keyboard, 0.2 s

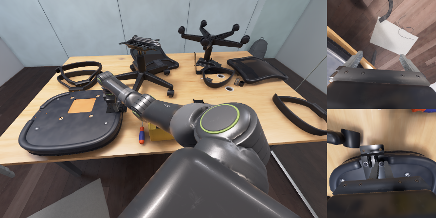R -282 587 562, 0 100 0, 13 0 -99, 15. L -597 521 117, 0 100 0, -65 0 -76, 110. Camera 683, 0 73 69, 100 0 0

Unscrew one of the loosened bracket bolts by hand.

R> e26
